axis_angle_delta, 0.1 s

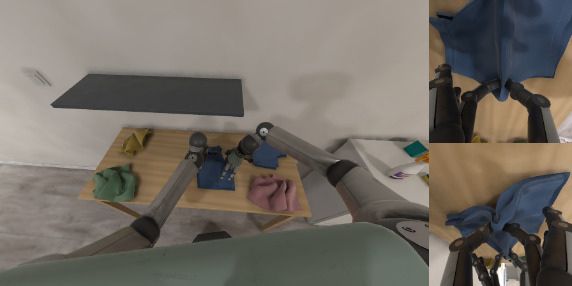R 511 -115 73, 13 37 -92, -98 21 -5, 4, tips 0 -17 144, 23 78 145, 0 5 144, -23 87 141. L 536 21 80, 16 1 -99, -97 19 -16, 2, tips 0 15 143, 23 -88 141, 0 -4 144, -23 -80 144. Base. Head -6 52. Camera 130 -10 768, 61 -6 -79, -10 -99 0

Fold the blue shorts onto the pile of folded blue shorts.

right position: -0.5 -0.2 2.2; rotation: -0.52 -0.83 -0.22 2.2; gripper: 0.0; thumb: 0.0 2.3 -1.2; index: 0.0 -0.1 0.0; middle: 0.0 -3.1 -2.1; ring: 0.0 0.0 0.0
left position: -0.6 0.0 2.0; rotation: -0.09 -1.00 0.00 2.9; gripper: 0.1; thumb: 0.0 -2.2 -1.1; index: 0.0 -0.1 0.0; middle: 0.0 3.1 -2.2; ring: 0.0 0.3 0.1
base: 0.0 0.0 0.0
head: 0.1 -0.1
